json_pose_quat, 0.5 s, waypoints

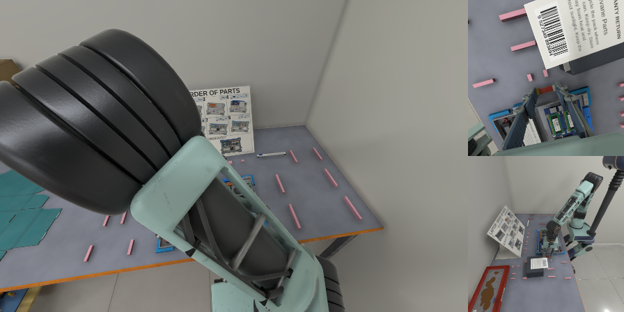R 363 355 825, 7 0 -100, 100 0 7, 45. Base. Camera 1 123 1384, 71 -10 -69, -14 -99 0
{"arm": {"position": [0.363, 0.355, 0.825], "rotation": [0.027, 0.707, 0.706, 0.025], "gripper": 0.045}, "base": [0.000, 0.000, 0.000]}

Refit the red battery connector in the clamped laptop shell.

{"arm": {"position": [0.363, 0.353, 0.854], "gripper": 0.034}}
